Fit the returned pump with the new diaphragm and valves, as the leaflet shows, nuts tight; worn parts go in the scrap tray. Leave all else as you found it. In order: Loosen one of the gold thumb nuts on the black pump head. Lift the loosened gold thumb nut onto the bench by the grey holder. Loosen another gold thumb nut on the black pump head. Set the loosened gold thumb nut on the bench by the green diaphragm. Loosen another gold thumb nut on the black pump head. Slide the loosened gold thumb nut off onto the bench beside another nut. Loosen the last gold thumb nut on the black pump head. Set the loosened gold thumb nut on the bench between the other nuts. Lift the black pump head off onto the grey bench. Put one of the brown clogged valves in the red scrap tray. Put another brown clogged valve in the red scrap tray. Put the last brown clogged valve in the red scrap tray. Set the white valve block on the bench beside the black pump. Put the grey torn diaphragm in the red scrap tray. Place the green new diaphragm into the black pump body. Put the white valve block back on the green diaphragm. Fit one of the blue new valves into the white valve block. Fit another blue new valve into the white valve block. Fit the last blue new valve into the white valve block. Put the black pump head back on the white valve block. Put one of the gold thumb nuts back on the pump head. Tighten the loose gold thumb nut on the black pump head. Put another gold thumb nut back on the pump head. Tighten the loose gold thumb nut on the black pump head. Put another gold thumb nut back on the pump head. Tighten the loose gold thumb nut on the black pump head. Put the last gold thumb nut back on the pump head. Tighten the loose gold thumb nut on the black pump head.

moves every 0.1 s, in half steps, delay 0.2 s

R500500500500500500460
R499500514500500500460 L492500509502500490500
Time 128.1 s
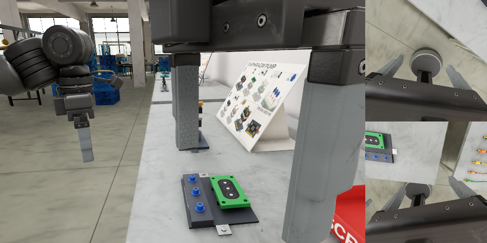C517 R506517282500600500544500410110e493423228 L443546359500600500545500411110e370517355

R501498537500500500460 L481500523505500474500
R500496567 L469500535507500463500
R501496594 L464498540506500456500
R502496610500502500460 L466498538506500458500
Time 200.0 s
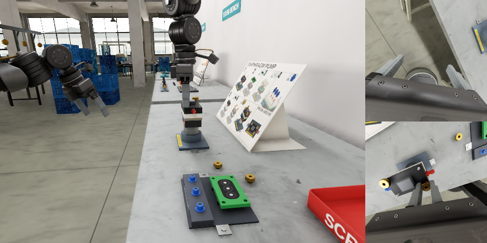C517 R499535416500600500506500400020e518425372 L421545432532591528581488443110e346521370

R500498500
hold
hold
R500500500500508500500
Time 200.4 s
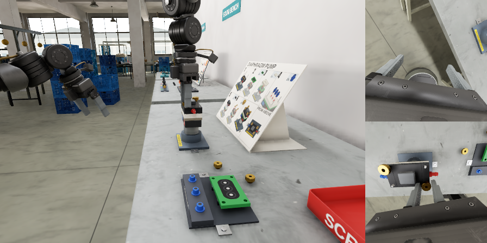C517 R499535416500600500528500404026e517423373 L421545432532591527581488443110e346521370

R500500500500550500500
R500500500500596500500
R500500500500622500500
R502500500500626500500
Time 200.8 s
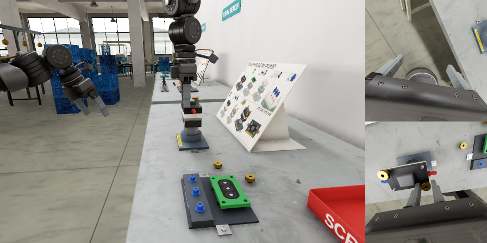C517 R499535416500600500506500400026e517424372 L421545432532591527581488443110e346521370

R500500500500626500500
R500500500500628500500
R500500500500626500500
R500500500500626500500
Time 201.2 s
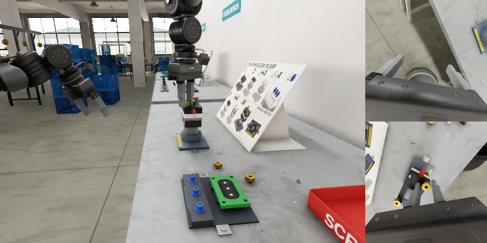C517 R499535416500600500426500432026e520431370 L421545432532591527581488443110e346521370

R500500498500626500500
R500500500500628500500
R500500500500628500500
R498500500500628500500
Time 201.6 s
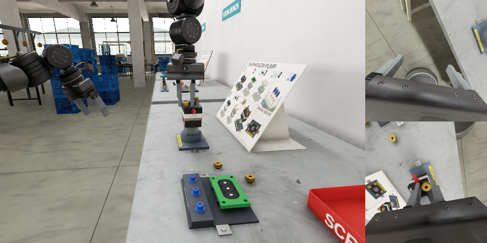C517 R500535416500600500401500515026e523437367 L421545432532591527581488443110e346521370

R498500500500626500500e501508496
R500500500500628500500e497500504
R500500500500626500500e497496506
R500502500500628500500e497504504
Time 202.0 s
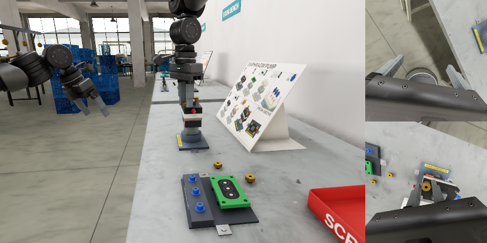C517 R500535416500600500450500587026e523442365 L421545432532591527581488443110e346521370

R500500500500628500500e500498500
R500500500500626500500e500496500
R500498500500626500500e500500500
R500500500500628500500e500496500
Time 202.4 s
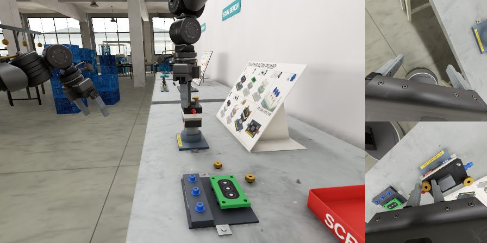C517 R499535416500600500537500593026e523442366 L421545432532591527581488443110e346521370

R500500500500628500500
R500500500500626500500e500500498
R500500498500628502500e502496498
R500498500500626502500e500498502
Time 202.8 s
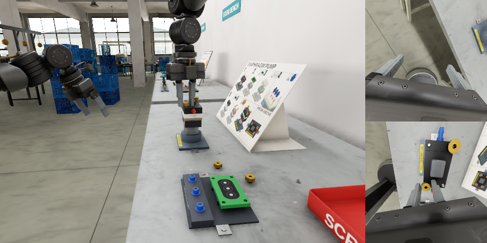C517 R499535416500600500596500529026e523442366 L421545432532591527581488443110e346521370

R498500500500626500500
R498500500500618500473e501516494
R500502498500578500500
R502500500500532500500
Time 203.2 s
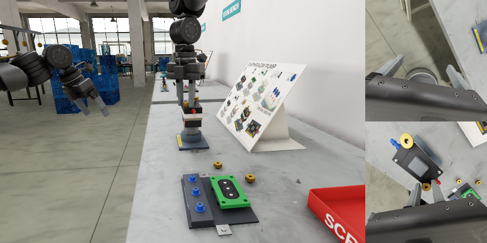C517 R499535416500600500583500444026e523443365 L421545432532591527581488443110e346521370

R500500500
hold
hold
R500500500500450500500
R500500500500400500500
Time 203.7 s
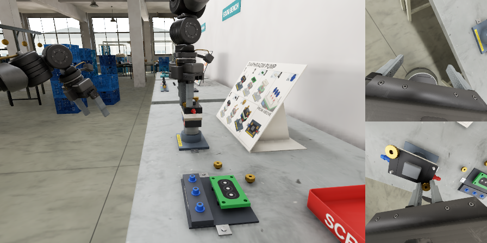C517 R499535416500600500567500426020e523444365 L421545432532591527581488443110e346521370

R500500500500376500500
R500500500500374500500e496470511
R500500500500374500500
R500500500500372500500
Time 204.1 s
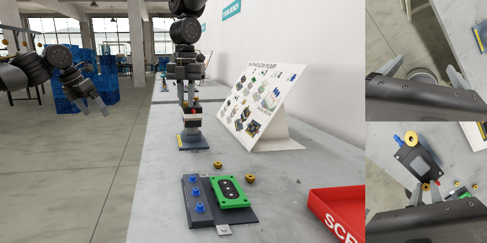C517 R499535416500600500596500472020e523442366 L421545432532591527581488443110e346521370

R500500500500372500500
R500500500500372500500e492466511
R500500500500372500500
R500500500500374500500
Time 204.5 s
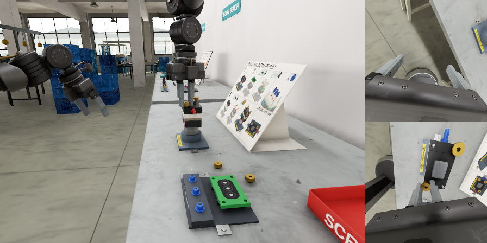C517 R499535416500600500582500557020e522436368 L421545432532591527581488443110e346521370

R500500500500374498500e487468516
R500500500500372500500
R500500500500374500500e493482507 Le498500500
R500500500500374500500e500498502
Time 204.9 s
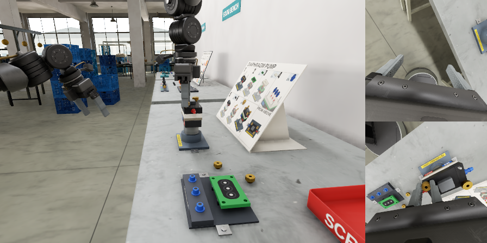C517 R499535416500600500506500600020e520429370 L421545432532591527581488443110e346521370

R500500500500372500500e502502498 Le500500500
R500500500500374500500e500500500 Le500498500
R500500500500374500500e502500498 Le502496500
R500500500500374500500e500500500
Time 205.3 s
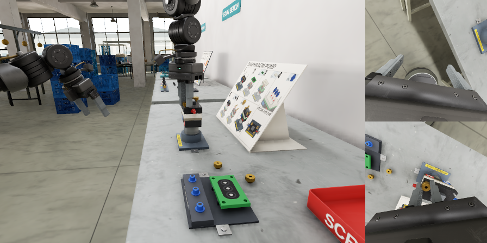C517 R499535416500600500425500566020e519427371 L421545432532591527581488443110e346521371

R500500500500372500500e500500500
R500500500500374500500e500500500
R500502500500374500500e500502500
R500502500500374500500e500502500
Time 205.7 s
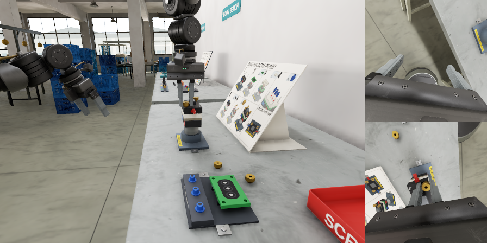C517 R499535416500600500401500483020e519427371 L421545432532591527581488443110e346521370

R500502500500372500500e500500500 Le502506500
R500502500500372500500e502502500
R500502500500372500500
R500502500500380500510
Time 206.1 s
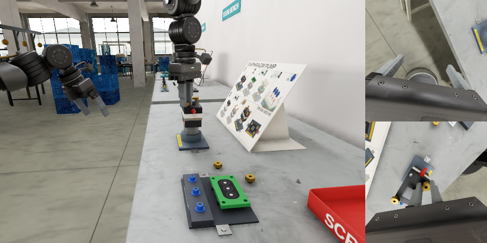C517 R499535416500600500451500413020e519427371 L421545432532591528581488443110e346520370

R500502500500422500506
R500502500500468500500
hold
R500498500500508500500
